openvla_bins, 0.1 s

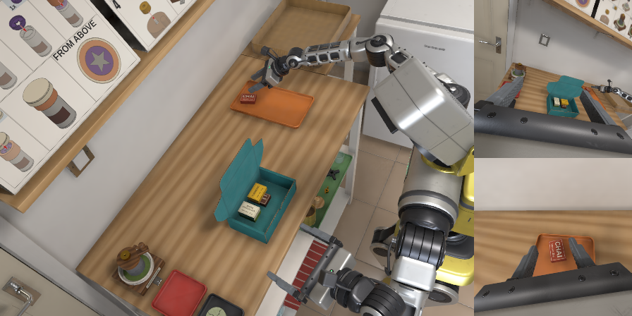R 63 -288 1595, -69 31 65, 17 -81 56, 60. L 110 195 854, -68 -32 66, 59 -77 25, 110. Base. Camera 1203, -16 -59 -79

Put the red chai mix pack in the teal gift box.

128 128 128 128 128 128 138 128 128 128 128 128 128 255 128 128 128
